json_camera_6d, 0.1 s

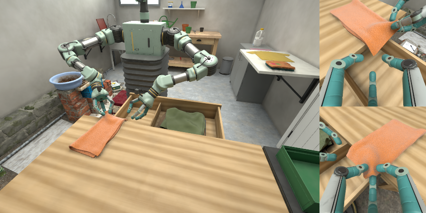R -294 38 803, 40 90 -19, -91 42 7, 21, tips 0 -20 144, 15 9 143, -15 9 143. L -148 49 817, -67 74 2, -71 -65 26, 50, tips 0 33 147, 29 -17 147, -29 -17 147. Base. Camera 1358, 1 -82 -57
{"right": {"position": [-0.294, 0.038, 0.803], "rotation": [-0.144, -0.145, -0.979, -0.906, 0.417, 0.071], "gripper": 0.021, "thumb": [0.000, -0.020, 0.144], "index": [0.015, 0.009, 0.143], "middle": [-0.015, 0.009, 0.143]}, "left": {"position": [-0.148, 0.049, 0.817], "rotation": [-0.206, -0.154, -0.966, -0.714, -0.652, 0.256], "gripper": 0.050, "thumb": [0.000, 0.033, 0.147], "index": [0.029, -0.017, 0.147], "middle": [-0.029, -0.017, 0.147]}, "base": [0.000, 0.000, 0.000]}

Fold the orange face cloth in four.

{"right": {"position": [-0.295, 0.037, 0.806], "rotation": [-0.144, -0.145, -0.979, -0.906, 0.418, 0.071], "gripper": 0.008, "thumb": [0.000, 0.006, 0.129], "index": [-0.015, -0.009, 0.120], "middle": [0.015, -0.009, 0.120]}, "left": {"position": [-0.148, 0.049, 0.817], "rotation": [-0.206, -0.154, -0.966, -0.714, -0.652, 0.256], "gripper": 0.050, "thumb": [0.000, 0.033, 0.147], "index": [0.029, -0.017, 0.147], "middle": [-0.029, -0.017, 0.147]}, "base": [0.000, 0.000, 0.000]}
